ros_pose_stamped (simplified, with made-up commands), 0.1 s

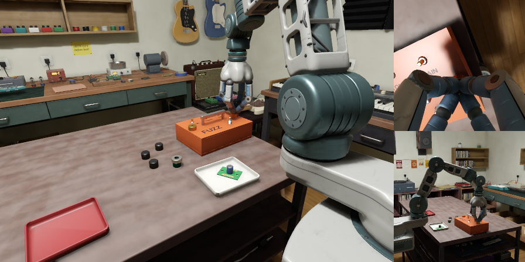R 584 -118 974, 0 1 -100, -93 -37 0, 6, tips 0 -12 156, 12 0 156, 0 12 156, -13 0 156. Base. Camera 29 404 1222, 77 -50 -41, -55 -83 -3
pose: {position: {x: 0.5845, y: -0.1175, z: 0.9739}, orientation: {x: -0.829, y: 0.560, z: 0.001, w: 0.003}}
gripper: {position: 0.0056}
thumb: {thumb_x: 0.0000, thumb_y: -0.0123, thumb_z: 0.1561}
index: {index_x: 0.0124, index_y: 0.0000, index_z: 0.1559}
middle: {middle_x: 0.0000, middle_y: 0.0123, middle_z: 0.1558}
ring: {ring_x: -0.0129, ring_y: 0.0000, ring_z: 0.1559}
base: {forward: 0.0000, left: 0.0000, turn_left: 0.000}

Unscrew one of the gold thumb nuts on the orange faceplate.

pose: {position: {x: 0.5845, y: -0.1176, z: 0.9679}, orientation: {x: -0.725, y: 0.689, z: -0.002, w: -0.001}}
gripper: {position: 0.0039}
thumb: {thumb_x: 0.0000, thumb_y: -0.0118, thumb_z: 0.1559}
index: {index_x: 0.0110, index_y: 0.0000, index_z: 0.1547}
middle: {middle_x: 0.0000, middle_y: 0.0111, middle_z: 0.1547}
ring: {ring_x: -0.0120, ring_y: 0.0000, ring_z: 0.1551}
